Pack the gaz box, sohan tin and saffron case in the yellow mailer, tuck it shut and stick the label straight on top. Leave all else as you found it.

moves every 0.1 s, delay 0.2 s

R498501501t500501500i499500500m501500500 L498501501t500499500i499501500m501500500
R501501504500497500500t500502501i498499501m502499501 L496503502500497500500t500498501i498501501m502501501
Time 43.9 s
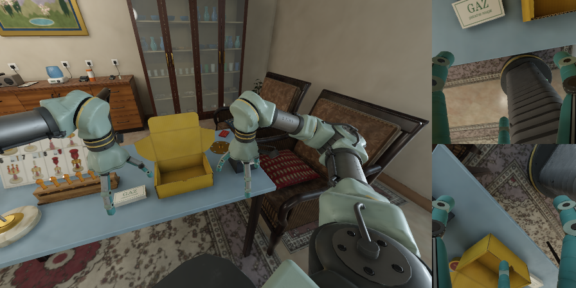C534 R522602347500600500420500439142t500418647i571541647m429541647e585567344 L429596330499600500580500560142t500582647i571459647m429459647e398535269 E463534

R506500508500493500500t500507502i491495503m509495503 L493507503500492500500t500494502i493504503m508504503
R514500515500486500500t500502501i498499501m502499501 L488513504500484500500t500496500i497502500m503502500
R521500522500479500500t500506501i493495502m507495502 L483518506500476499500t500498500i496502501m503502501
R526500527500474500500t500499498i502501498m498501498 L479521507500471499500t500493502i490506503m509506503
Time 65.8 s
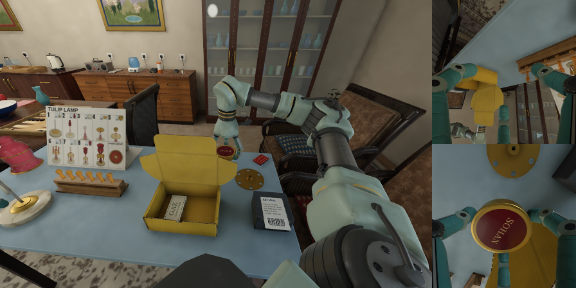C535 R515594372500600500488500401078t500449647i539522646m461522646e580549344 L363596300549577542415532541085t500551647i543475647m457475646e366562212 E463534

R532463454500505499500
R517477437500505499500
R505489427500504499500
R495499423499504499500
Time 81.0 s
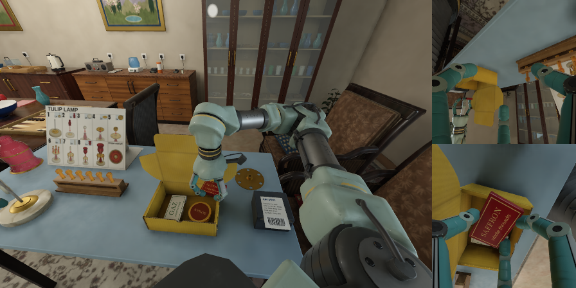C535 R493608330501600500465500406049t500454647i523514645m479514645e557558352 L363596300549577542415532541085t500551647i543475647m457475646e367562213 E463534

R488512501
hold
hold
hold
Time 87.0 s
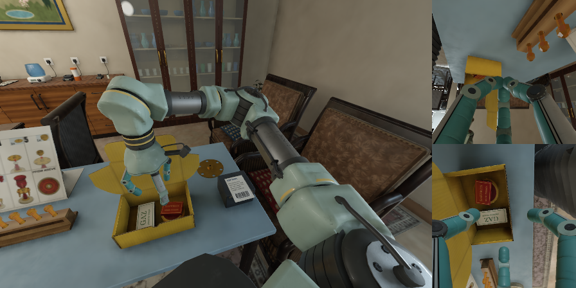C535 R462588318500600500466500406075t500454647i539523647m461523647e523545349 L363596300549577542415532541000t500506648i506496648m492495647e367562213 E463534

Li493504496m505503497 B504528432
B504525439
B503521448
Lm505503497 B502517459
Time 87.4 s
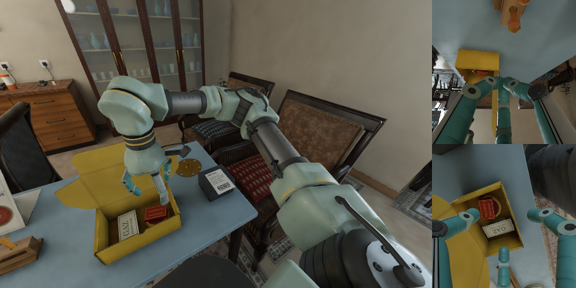C535 R462588318500600500466500406075t500454647i539523647m461523647e523545349 L363596300549577542415532541000t500506647i506496648m493496647e367562213 E463534

B501512471
Lt500496497 B501507482
Li494503496
hold
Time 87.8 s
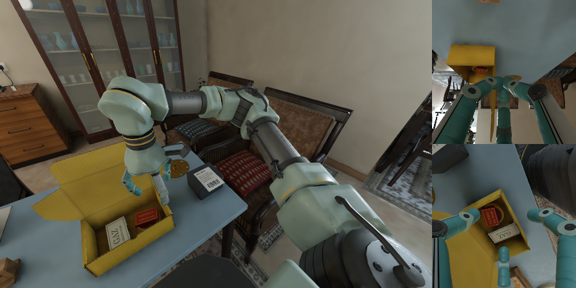C535 R462588318500600500466500406075t500454647i539523647m461523647e524545349 L363596300549577542415532541000t500506647i506496648m493496647e367562213 E463534

hold
Lt500496498
hold
hold
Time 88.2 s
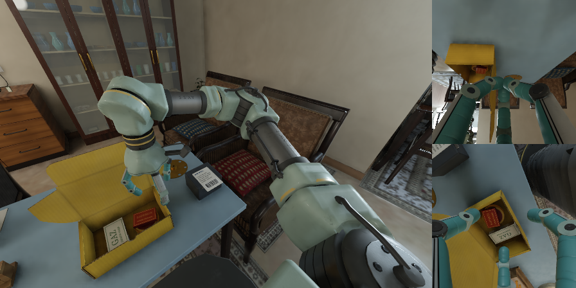C535 R462588318500600500466500406075t500454647i539523647m461523647e523545349 L363596300549577542415532541000t500506647i506496648m493496647e367562212 E463534

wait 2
E505501
E525507
Lt500497498i494502497 E557516
E592526
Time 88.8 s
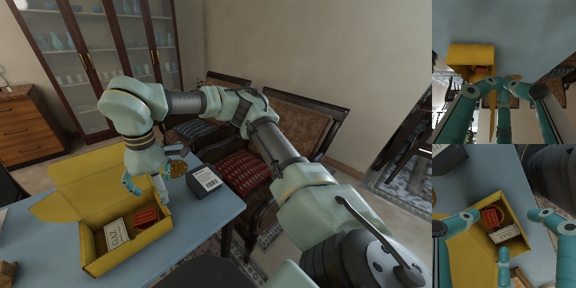C535 R462588318500600500465500406075t500454647i539523647m461523647e523545349 L363596300549577542415532541000t500506647i506496648m493496647e367562213 E463534

E618533
E629536
E622535
E599528
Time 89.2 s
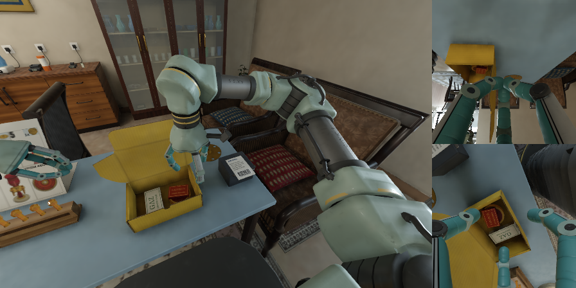C541 R499586327500600500433500426075t500454647i539523647m461523647e568542333 L401593347561577521436532570000t500507647i506496648m493496647e372559264 E485541

E563518
Li495502497
hold
hold
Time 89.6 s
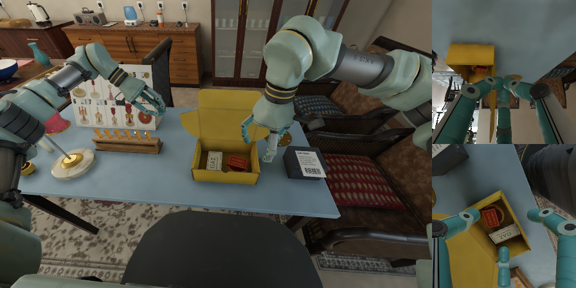C548 R539583321500600500409500458075t500454647i539523647m461523647e604539300 L456591378564577495468532589000t500507647i506496648m493496647e397557313 E508547

hold
hold
hold
R499506504501497502500t500503500i497498500m503498500 L503501499
R496513509502493505500t500512500i490494500m510494500 L506502500
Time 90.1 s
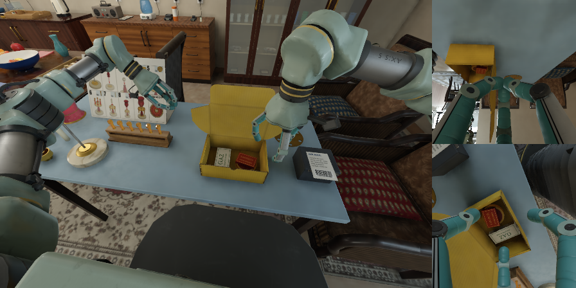C548 R541583320500600500408500460075t500454647i539523647m461523647e606539297 L459591379564577494471532590000t500507646i506496647m493496647e399557316 E509547

R493523518504488509500t500512500i489494500m510494500 L509504502
R491529524505484511500t500513500i489494500m510494500 L512506503
R489534528506481513500t500513500i489494500m511494500 L513506504
R488535529506480514500t500513500i489494500m511494500 L514506504
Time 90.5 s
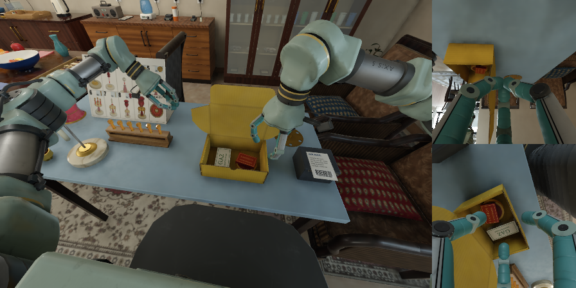C548 R539589326492600502414495450051t500467647i529517647m471517647e607545298 L462591380564577494471532590000t500507646i506496647m493496647e401557317 E509547

R488536529506479514500t500513500i489493500m511494500 L514506504
R489536528506480514500t500506500i494497500m505497500 L514506503
R490536525506483512500t500505500i495497500m505497500 L515507503
R492536520505487510500t500504499i496498498m504498499 L515507503
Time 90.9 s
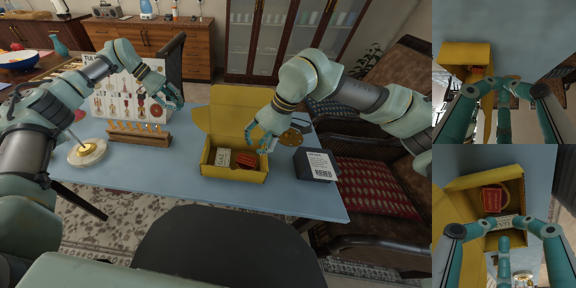C548 R534600336476597505430486430023t500482647i517510647m482510647e608558298 L466593381564577494471532590000t500507646i506496647m493496647e404558319 E509547

R495534512504491507500t500508497i491495495m509495496 L514506504
R498533506t500500499i499499500m502499500 L514506504
R500532501t500498501 L514506504t500497498
R500531499 L514506503
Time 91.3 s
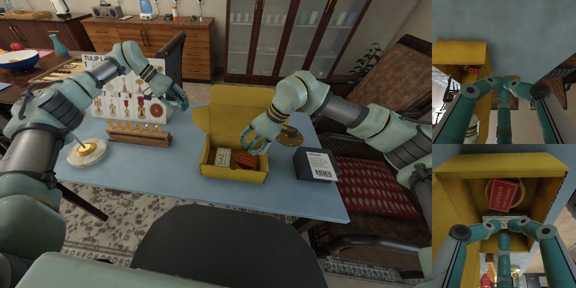C548 R531612341466594505441483421010t500488645i511506645m489507645e607568297 L471595383564577494471532590000t500507646i506496647m493496647e408559321 E509547

R500529499 L514506503m504502498
R500526499 L514506503500499500500
R500521499 L514506504
R501515499 L514506504
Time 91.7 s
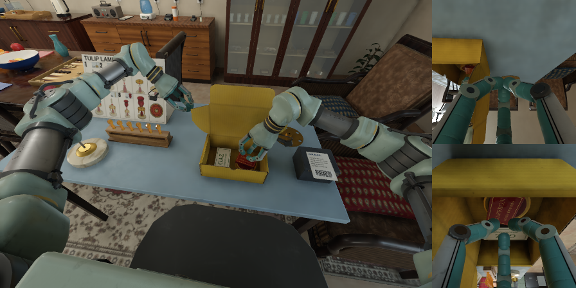C548 R531620341466594505441483421015t500484647i513508647m487508647e607572296 L474597385564577494471532590000t500507646i506496647m493496647e411560322 E509547

R501511499 L512506503
R501509499 L510505499
R500508498t500499500 L512503487
R500509498i501500500 L514501474
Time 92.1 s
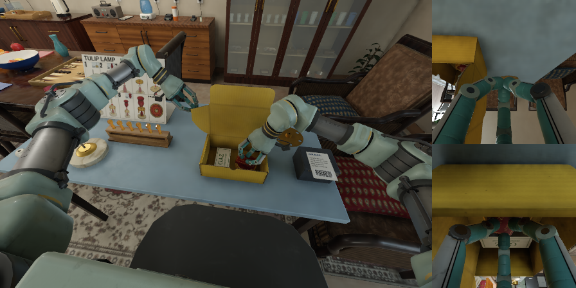C548 R531625342466594506441483421014t500485646i513508647m487508647e607576295 L479599386564577494470532590000t500507646i506496647m493496647e415561324 E509547

Rt500497501 L509501465
L502500461
Rt500496502i503500501 L495501460
R500508497 L494500459
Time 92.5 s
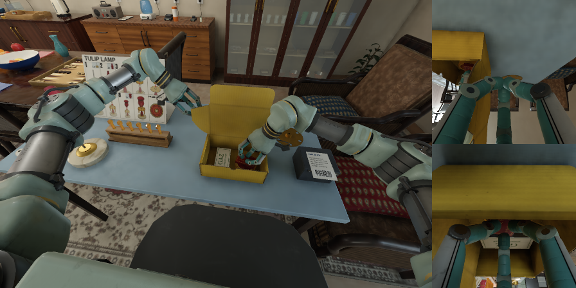C548 R531625342466594506441484421013t500486645i512508646m487508647e607576295 L482599379564577494470532590000t500507646i506496647m493496647e410563322 E509547

Rt500495503i504499502 L498501461
L502500464
Rt500494503 L507500469
Ri505499502 L510501472m505502498
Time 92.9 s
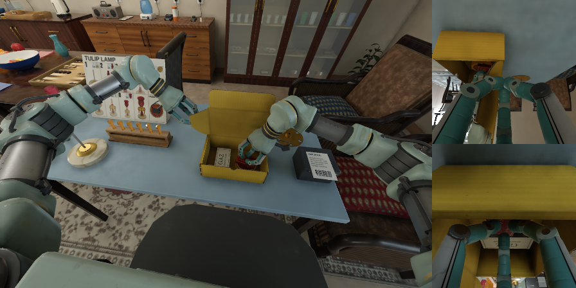C548 R531625342466594506441484421013t500486645i512508646m487508647e607576296 L481599365564577495470532590000t500507646i507497647m493496647e398565315 E509547

Rt500493503 L513501476
Ri506499502 L516500479
Rt500492503 L518500483m504501498
L518502486
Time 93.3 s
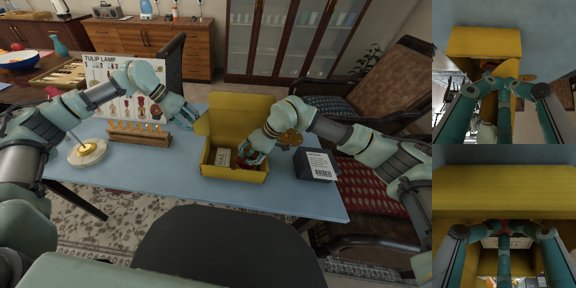C548 R531625342466594506441484421013t500486646i512508646m487508647e607576296 L484600358564577494470532590000t500508646i506496647m493498646e396566313 E509547

Rt500492504i507500502 L516510490t500497498m504500498
Rt500492504 L514520492
Rt500491504i507500503 L511529494
Ri507500503 L509533495
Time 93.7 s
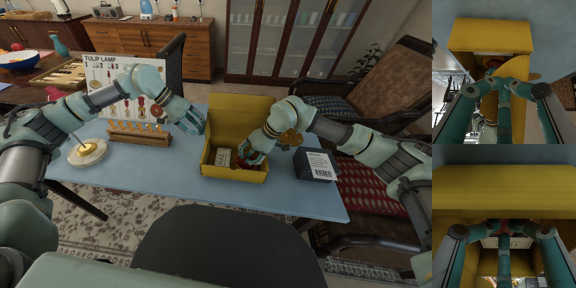C548 R531625342466594506441484421014t500486646i513507646m487508647e607576296 L489602353564577494470532590000t500508646i506496647m493497646e397569314 E509547

L505532497
Rt500490504i508501503 L503528499
L502523500
L501519500
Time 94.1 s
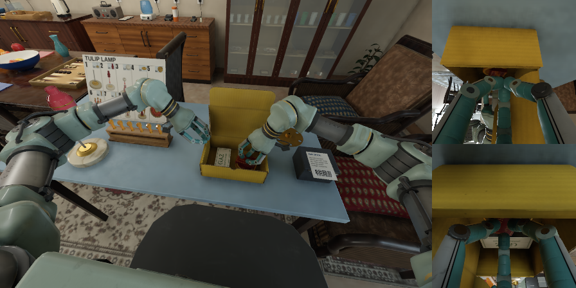C548 R531625342466594506441484421014t500485646i513507646m487508647e607576296 L491612352564576494470532590000t500508646i506496647m493497646e398574313 E509547

L501515499
Rt500490504 L501515499t500487493i482510488m517509489
Rt500490504i508502503 L501515498t500478485i471518474m529516475
Ri509503503 Lt500473481i466522465m534520466
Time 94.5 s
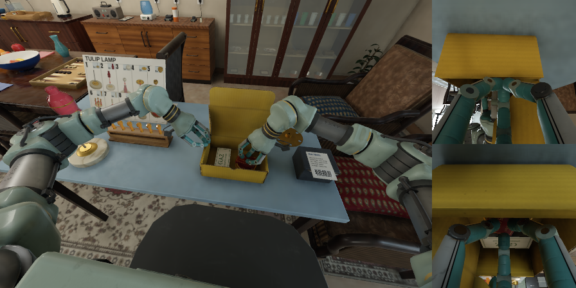C548 R531625343466594507441484421014t500485646i513507646m487508647e607576296 L491615353565576495470531590000t500505644i505494646m493495646e398576313 E509547

Rt500489504
hold
Li467524466
Ri509503504
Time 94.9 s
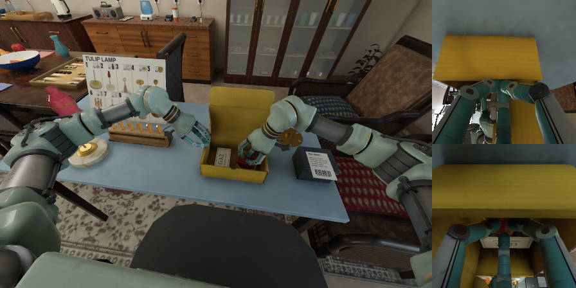C548 R531625343466594506441484421015t500485646i513507646m487508647e607576296 L491615353565576495470531590000t500502643i503493646m493495646e398576313 E509547

R500504499t500479504i517508503m492504500 Lt500475483m534521467
R500494499t500468502i527514501m485509500
R501478499t500461500i532518500m483510500 Li467525466
R501461499t500468498i527515498 Lt500475482
R503444498500499503500t500500499i507505499
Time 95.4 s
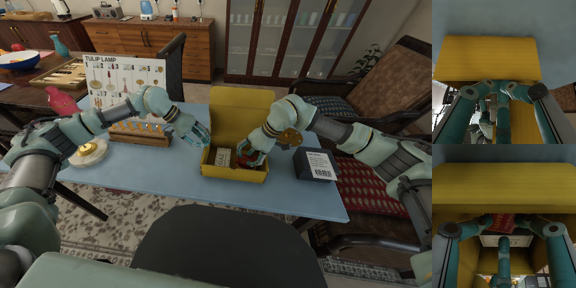C548 R531623342466594506441483421059t500456648i534518648m475515647e607575296 L491615353565576495470531590000t500500643i503492646m493494646e398576313 E509547

R508436497500498507500t500514500i492497500
R518435497501496516500t500516500i487494500
R530436496503494527500i490495500
R542439495504492537500t500504500
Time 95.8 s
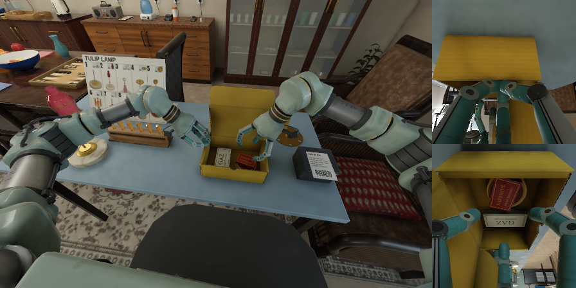C548 R533603342459591505443479420064t500459647i537521647m468518647e611565295 L491615353565576495470531590000t500500643i503492646m493494647e398576313 E509547

R549441494505491543500
R550446500504492544500
R547453510503493542500
R537468525501495534500
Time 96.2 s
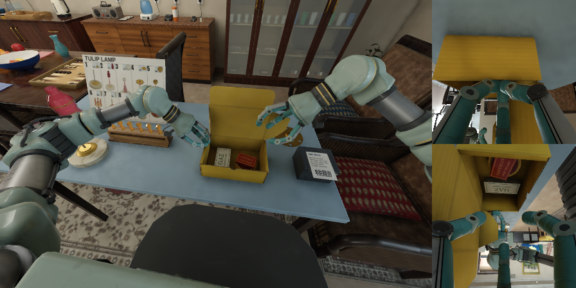C548 R546582340424565503464462415058t500463647i532518646m468519647e624570282 L491615353565576495470531590000t500501644i503492646m493494647e397576313 E509547

R525486540499497524500
R512501549497499514500
R504508552496500508500
R494510544
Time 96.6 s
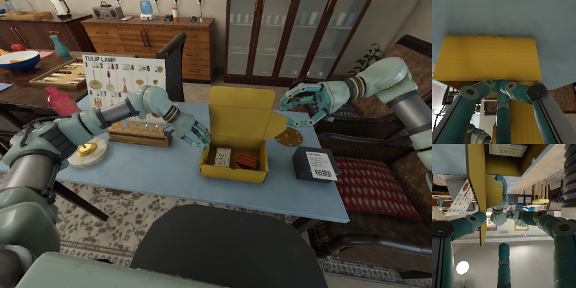C548 R556574351407538499482453413058t500463647i532518646m468519647e621573285 L491615353565576495470531590000t500500643i503492646m493494647e397576313 E509547

R484509529498501502500
R475508516
R471507508
R472506505
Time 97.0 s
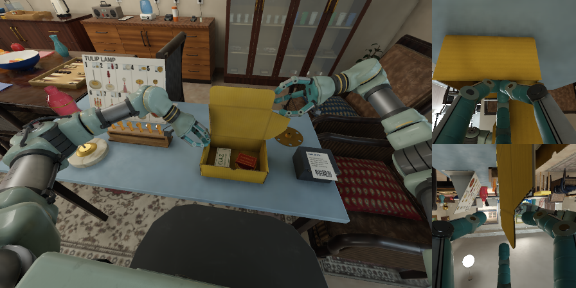C548 R553576362406534498483450415058t500463647i532518646m468519647e612570293 L491615353565576495470531590000t500500643i503492646m493494647e397576312 E509547

R476505503
R483503501505499500500
R491499499514496500500
R496496496525494500500
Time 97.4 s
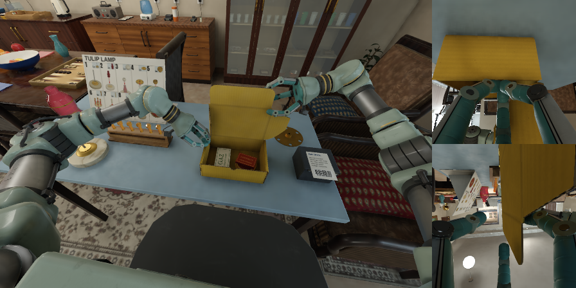C548 R544578365406534499483451415058t500463647i532518646m468519647e607573297 L491615353565576495470531590000t500500643i503492646m493494647e397576312 E509547

R498494493534492500500
R498494490539492499500
R498495488541492498500
R498497487541493497500e512515486
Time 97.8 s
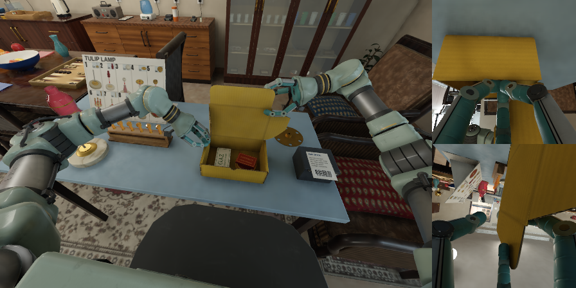C548 R542576363406534503491482402059t500463647i532520647m468517647e610575294 L491615353565576495470531590000t500500643i503492646m493494647e397576312 E509547

R499500486541494497500i499496500
R499503486540494496500m501504500
R499507487538494495500i498493500
R499510489534495495500m501506500
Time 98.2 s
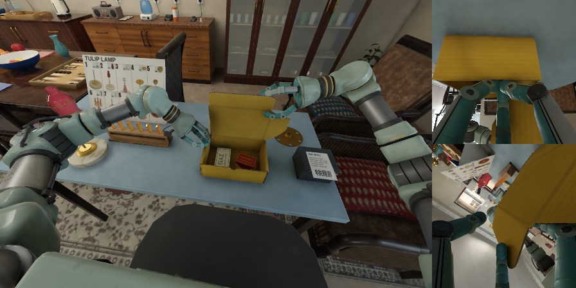C548 R542575360407534510497522403060t500463647i531525647m466514647e613579291 L491615353565576495470531590000t500500643i503492646m493494647e397576313 E509547

R499513491529496495500i501493500m502506500
R499516493523499496500m502507500
R499518495517502497500i505494500
R499520497511505498500i507494500m503508500
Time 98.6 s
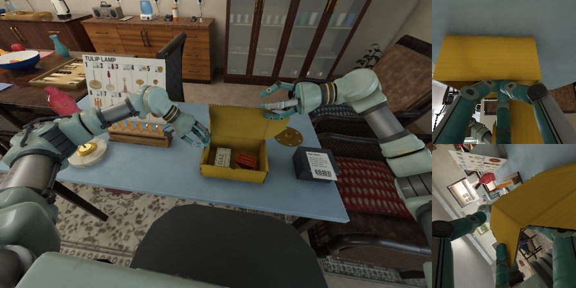C548 R541577356408535519504556417056t500463647i526521646m466515646e617584285 L491615353565576495470531590000t500501644i503492646m493494647e397576313 E509547

R499521499506507498500i508494500m503509500
R499521500503507499500i509496501m503509501
R499520500501507499500i509498501m503510501
R499518500500506500500i509499501
